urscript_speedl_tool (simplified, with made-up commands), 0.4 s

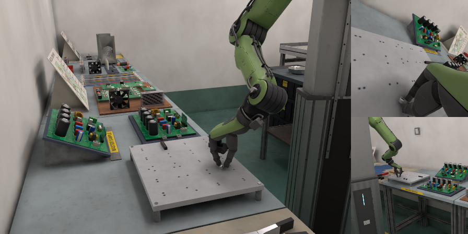R 123 398 767, 4 100 7, -87 0 49, 0, tips 15 38 125, 15 59 127, 6 44 74, -10 40 66. Base. Camera 414, -1 33 94, 100 2 0

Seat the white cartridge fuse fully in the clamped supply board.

speedl(in_tool([0.000, -0.002, -0.001, 0.00, 0.00, 0.00]), a=5)
rq_move(255)
set_thumb([0.002, 0.019, -0.010])
set_index([0.003, -0.016, -0.010])
set_middle([0.000, 0.000, -0.008])
set_ring([0.000, 0.000, -0.008])
set_base([0.000, 0.000, 0.000])
